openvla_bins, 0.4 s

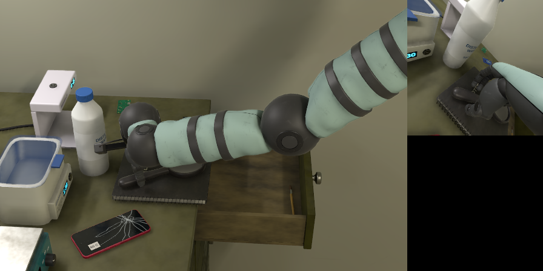R -136 79 1380, 5 80 60, -16 -58 80, 42, tips 15 18 125, 23 76 125, 5 76 125, -11 40 66, -27 38 59. Camera 1774, -1 -81 -59

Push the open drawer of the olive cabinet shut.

151 94 116 127 126 135 113 128 128 128 128 128 128 128 128 128 128 128 128 128 128 128
